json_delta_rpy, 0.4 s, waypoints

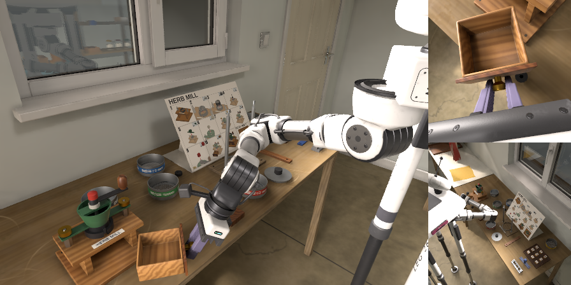R 585 212 71, 40 27 -88, 54 -84 -1, 21. Base. Camera 372 637 590, 32 -84 -45, -93 -37 2

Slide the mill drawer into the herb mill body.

{"arm": {"position": {"x": 6.0, "y": 59.6, "z": -2.6}, "rotation": {"roll": -0.2, "pitch": 0.2, "yaw": -26.0}, "grip": 0.00}}
